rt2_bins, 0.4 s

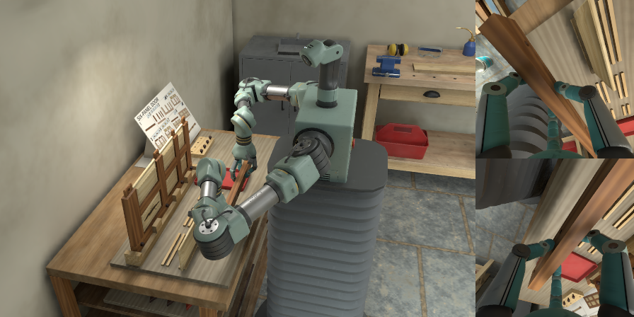R 330 -97 983, 0 0 -100, 100 1 0, 52, tips 0 -9 146, 38 26 147, -39 27 147. L 345 243 982, 0 0 -100, 100 0 0, 52, tips 0 7 145, 38 -29 147, -39 -28 147. Base. Camera -71 1362 2012, 24 -81 -53, -96 -27 -3

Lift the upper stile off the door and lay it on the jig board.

0 122 128 74 128 128 128 188 128 128 128 128 128 128 128 128 128 122 128 74 128 128 128 188 128 128 128 128 128 128 128 128 128 128 128 128
